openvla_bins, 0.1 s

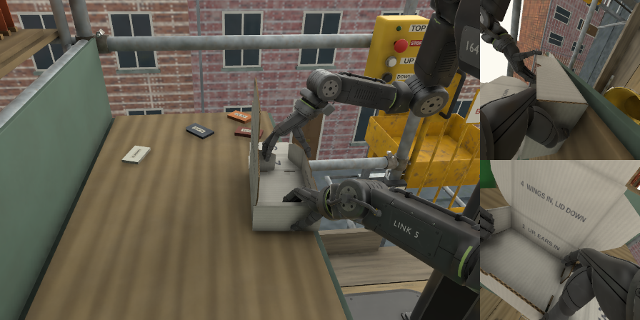R 123 -9 885, 7 94 33, -100 7 0, 81, tips 13 -16 100, 17 92 102, 5 94 103, -12 91 101, -24 87 86. L 118 135 741, -53 70 48, 8 60 -79, 7, tips 10 -26 104, 18 -44 104, 3 -47 104, -10 -47 101, -24 -47 91. Base. Camera 559, 1 -83 -56

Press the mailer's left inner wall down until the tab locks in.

128 128 128 128 128 128 255 128 128 128 128 128 128 128 128 128 128 128 128 128 128 128 128 128 128 128 128 128 0 128 129 129 128 128 128 128 128 128 128 128 128 128 128 128 128 128 128
